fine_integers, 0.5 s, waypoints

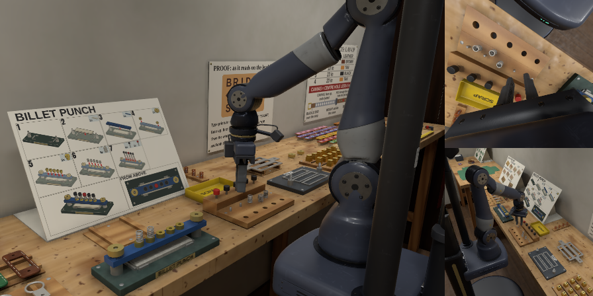R 326 83 79, 0 1 -100, -74 68 1, 23. Base. Camera -239 779 413, 65 -72 -26, -74 -68 3
32610,8279,7894,-12605,28724,222,2285,0,0,0

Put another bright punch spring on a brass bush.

33162,3145,6147,-10824,29478,-24,2285,1,-6,-2
